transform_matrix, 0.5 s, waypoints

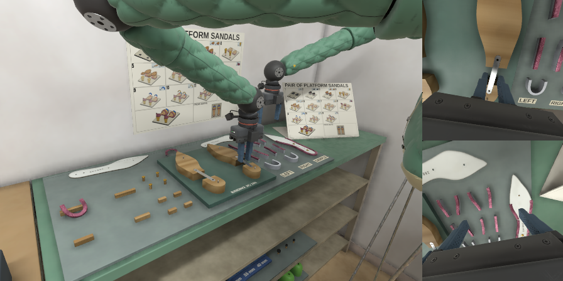R 673 -346 133, 0 0 -100, -19 -98 0, 110. L 592 -50 66, 0 0 -100, -31 -95 0, 22. Camera 172 621 441, 61 -70 -37, -74 -67 4
right matrix: 0.981 -0.194 -0.001 0.673 -0.194 -0.981 0.001 -0.346 -0.001 -0.001 -1.000 0.133; gripper: 0.110
left matrix: 0.950 -0.313 -0.001 0.592 -0.313 -0.950 0.002 -0.050 -0.002 -0.001 -1.000 0.066; gripper: 0.022

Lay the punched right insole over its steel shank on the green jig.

right matrix: 0.981 -0.194 -0.001 0.673 -0.194 -0.981 0.001 -0.345 -0.001 -0.001 -1.000 0.133
left matrix: 0.888 -0.460 -0.001 0.628 -0.460 -0.888 0.003 -0.014 -0.003 -0.002 -1.000 0.092; gripper: 0.060
